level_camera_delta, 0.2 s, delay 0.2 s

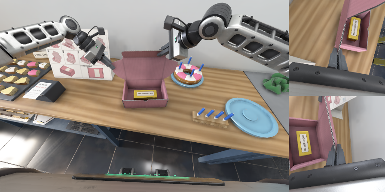R 70 222 413, -52 67 53, -3 -63 78, 2. L -165 304 432, 57 82 1, 4 -1 -100, 2. Base. Head 2 52. Camera 476, 0 79 62, 100 0 0

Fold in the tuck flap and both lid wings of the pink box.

R501511491535499501498 L500500500499500500498
